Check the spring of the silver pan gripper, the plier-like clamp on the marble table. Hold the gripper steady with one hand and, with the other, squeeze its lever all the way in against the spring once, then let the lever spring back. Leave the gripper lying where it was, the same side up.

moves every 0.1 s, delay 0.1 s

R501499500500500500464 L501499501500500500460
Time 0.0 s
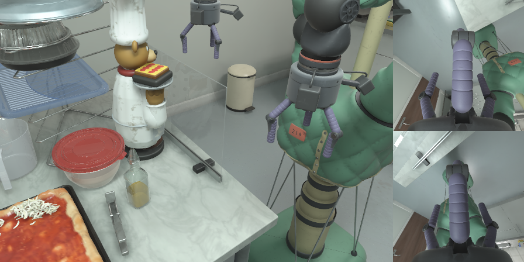C534 R510588482500600500444500583102e569495539 L553590373500600500444500583102e631503404

R504500497 L499500500500501501460
R508503491 L496502498499502501460
R515507482500500501500 L492504495497503502500
R521512473500500502500 L488507492496504504460
R528516464501500502500 L483510490495505506460
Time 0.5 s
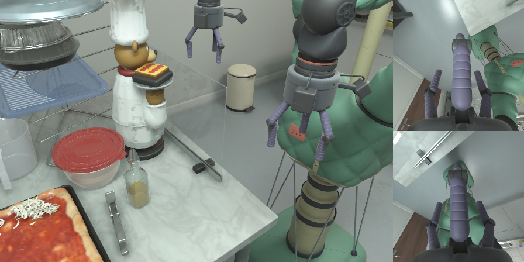C534 R514590476499600500444499583074e569495536 L550592371498600497447501585068e629504403

R533519458501501502500 L480512489495506506468
R535520455501501502500 L478512488494507506500
R536521454500501502500 L478513488494508507500
R535521454500501503500 L478512488494508507500
R534522453500500503500 L478512488494507507500
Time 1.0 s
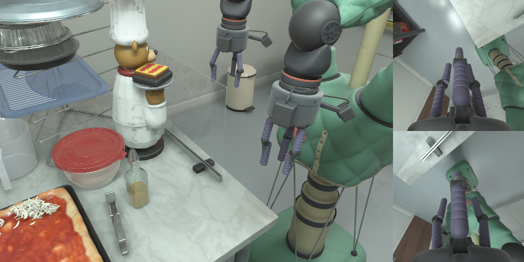C534 R529600455495600503446495584066e566496523 L540599366487599490457504590036e624507401

R533523452500500503500 L477513488494507507500
R530523451500501503500 L477513488494507507500
R527524451500501503500 L478513488493507507500
R522526449500501504500 L478512488493507507500
R515528449501501504500 L478512488493508507500
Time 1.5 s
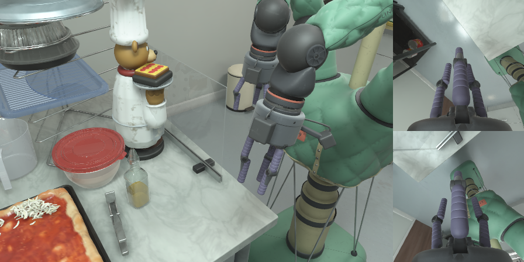C534 R542612433490599504447491584066e564501501 L529605360476595483466509594036e619511399

R506529448501501505500 L477513489494508507500
R493530450501501505500 L477512489494507507500
R481530453501501505500 L477512489494507507500
R468529458501501505500 L477512489494507507500
R459528463501501505500 L477512489494507507500
